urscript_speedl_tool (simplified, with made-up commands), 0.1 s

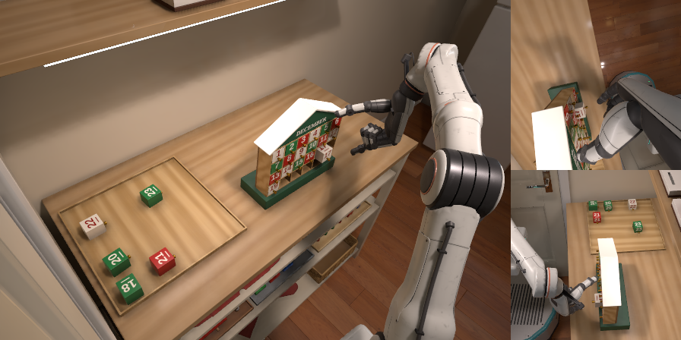R 315 628 802, -85 52 9, 50 85 -14, 83, tips 21 -5 176, 21 138 178, 9 61 105, -14 57 94, -30 56 84. Base. Camera 852, 4 71 71, 100 -6 0

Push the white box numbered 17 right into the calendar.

speedl(in_tool([0.002, -0.054, -0.032, 0.58, -0.02, 0.77]), a=5)
rq_move(100)
set_thumb([0.000, 0.000, 0.000])
set_index([0.000, 0.000, 0.000])
set_middle([0.000, 0.000, 0.000])
set_ring([0.000, 0.000, 0.000])
set_little([0.000, 0.000, 0.000])
set_base([0.000, 0.000, 0.00])
